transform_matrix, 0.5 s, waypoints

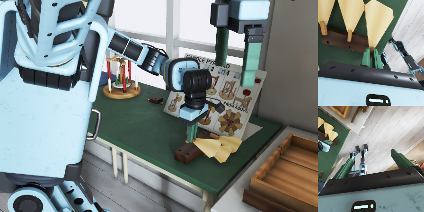R 352 -321 456, 0 0 -100, 0 -100 0, 110. L 393 42 101, -4 3 -100, -73 -68 0, 9. Base. Camera 129 -806 613, 16 90 -41, 98 -18 0
right matrix: 1.000 -0.001 0.000 0.352 -0.001 -1.000 0.001 -0.321 0.000 -0.001 -1.000 0.456; gripper: 0.110
left matrix: 0.682 -0.731 -0.036 0.393 -0.730 -0.683 0.031 0.042 -0.047 0.005 -0.999 0.101; gripper: 0.009
base: 0.000 0.000 0.000

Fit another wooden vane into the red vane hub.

right matrix: 1.000 -0.001 0.000 0.352 -0.001 -1.000 0.000 -0.320 0.000 0.000 -1.000 0.456
left matrix: 0.989 -0.142 -0.039 0.373 -0.142 -0.990 0.003 0.158 -0.039 0.002 -0.999 0.170; gripper: 0.000
